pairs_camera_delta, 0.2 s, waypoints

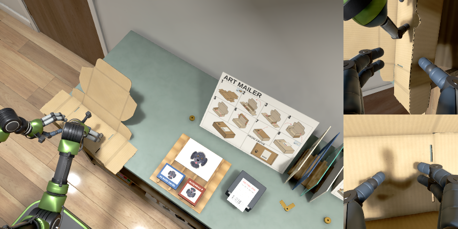R -354 82 1501, 35 21 91, 77 49 -41, 54, tips 0 -35 145, 12 35 146, -12 35 146. L -487 44 1458, 74 -14 66, -37 74 56, 58, tips 0 40 146, 12 -36 147, -12 -36 147. Base. Camera 2207, 0 -44 -90

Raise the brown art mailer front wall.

R: position x=+1 y=+8 z=+10 rotation rx=-1.6 ry=+0.6 rz=-0.5 grip=+8 thumb thumb_x=+0 thumb_y=-8 thumb_z=+2 index index_x=+0 index_y=+0 index_z=+0 middle middle_x=+0 middle_y=+0 middle_z=+0 | L: position x=+17 y=-18 z=+13 rotation rx=+0.1 ry=+0.2 rz=-0.4 grip=-8 thumb thumb_x=+0 thumb_y=-8 thumb_z=-1 index index_x=+0 index_y=+1 index_z=+0 middle middle_x=+0 middle_y=+1 middle_z=+0 | base forward=+0 left=+0 turn_left=+0.0
